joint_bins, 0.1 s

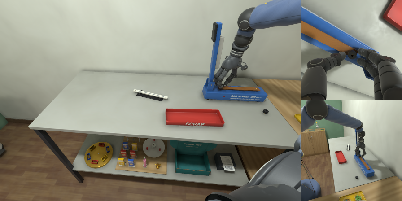R joints -16 118 -3 99 -62 25 22, 604 -749 104, 3 4 -100, 6 100 5, 32, tips 0 -28 176, 15 27 178, -15 27 178. Torso joints 566. Camera 131 -44 591, 69 -32 -65, -42 -91 0

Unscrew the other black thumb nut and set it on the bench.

130 123 132 128 122 124 165 52 128 129 128 128 127 128 128 126 128 128
